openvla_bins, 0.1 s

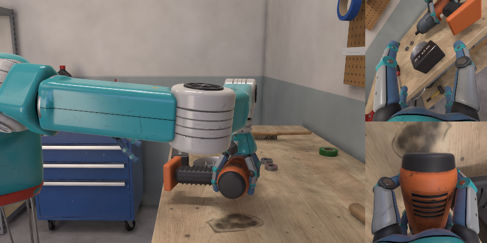R 131 146 773, 0 98 17, -44 -16 88, 91, tips 0 -50 123, 56 0 124, 0 54 124, -46 0 123. L -112 50 956, 90 42 -6, -13 15 -98, 126, tips 0 73 123, 73 0 123, 0 -73 123, -73 0 123. Camera 1247, 0 -98 -20

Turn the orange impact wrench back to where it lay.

128 121 127 128 127 129 153 128 128 128 128 128 128 127 128 128 128 128 128 124 127 128 128 128 128 255 128 128 128 128 128 128 128 128 128 128 128 128
